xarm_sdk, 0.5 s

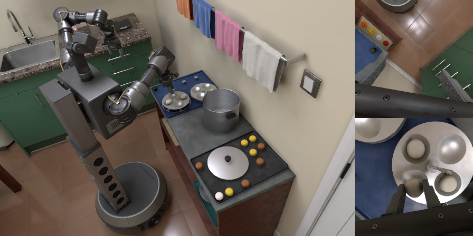R 555 -5 84, 13 -17 -98, -79 -61 0, 34. L 413 372 308, 0 0 -100, -16 99 0, 110. Base. Camera -286 -1155 1184, 43 58 -69, 72 -68 -12
right.set_servo_cartesian([555.3, -5.5, 83.6, -180.0, -12.0, -52.5])
right.set_gripper_position(266)
left.set_servo_cartesian([412.6, 372.5, 307.8, -179.8, -0.2, -170.6])
left.set_gripper_position(850)
base.move(0.0, 0.0, 0.0)

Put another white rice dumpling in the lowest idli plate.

right.set_servo_cartesian([553.7, -6.2, 68.2, -179.9, -12.0, -52.5])
right.set_gripper_position(257)
left.set_servo_cartesian([412.5, 372.1, 307.9, -179.8, -0.2, -170.6])
